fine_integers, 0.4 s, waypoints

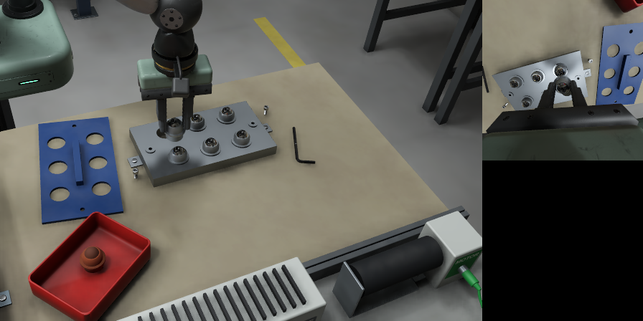R 479 309 94, 0 0 -100, -17 -98 -1, 29. Camera 1154 51 751, -60 36 -71, 42 90 9
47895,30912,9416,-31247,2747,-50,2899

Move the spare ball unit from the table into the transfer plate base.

42515,31217,6416,-31283,2772,-38,33
